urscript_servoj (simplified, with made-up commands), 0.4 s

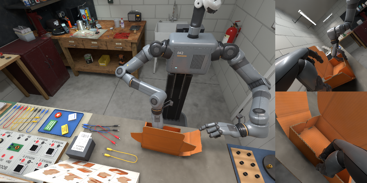R joints 18 58 -47 129 32 -76 59, 455 -160 46, -23 0 -97, 97 11 -23, 0, tips 17 37 123, 24 52 124, 6 49 123, -12 45 119. L joints 22 52 -21 105 121 -57 -65, 522 94 158, 8 -61 -79, -9 78 -62, 46, tips 17 -3 124, 27 -87 125, 6 -44 75, -13 -40 67. Torso joints 723. Base. Camera 920 -190 831, -70 -15 -70, -16 99 -4
right: servoj([0.3209, 1.0127, -0.8180, 2.2503, 0.5551, -1.3283, 1.0211])
right: rq_move(255)
right: set_thumb([0.017, 0.037, 0.123])
right: set_index([0.024, 0.052, 0.124])
right: set_middle([0.006, 0.049, 0.123])
right: set_ring([-0.012, 0.045, 0.119])
left: servoj([0.3762, 0.9078, -0.3726, 1.8352, 2.1158, -0.9946, -1.1399])
left: rq_move(133)
left: set_thumb([0.017, -0.003, 0.124])
left: set_index([0.027, -0.087, 0.125])
left: set_middle([0.006, -0.044, 0.075])
left: set_ring([-0.013, -0.040, 0.067])
set_torso([0.723])
set_base([0.000, 0.000, 0.0000])

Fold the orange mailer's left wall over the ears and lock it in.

right: servoj([0.3157, 1.0058, -0.8326, 2.2298, 0.5550, -1.3184, 1.0149])
right: set_thumb([0.022, 0.071, 0.105])
right: set_index([0.022, 0.032, 0.114])
right: set_middle([0.006, 0.042, 0.120])
right: set_ring([-0.012, 0.043, 0.118])
left: servoj([0.3884, 0.8934, -0.3743, 1.7738, 2.1212, -1.0464, -1.1801])
left: rq_move(170)
left: set_thumb([0.017, -0.015, 0.124])
left: set_index([0.027, -0.079, 0.125])
left: set_middle([0.006, -0.045, 0.075])
set_torso([0.722])
set_base([0.000, 0.000, 0.0003])
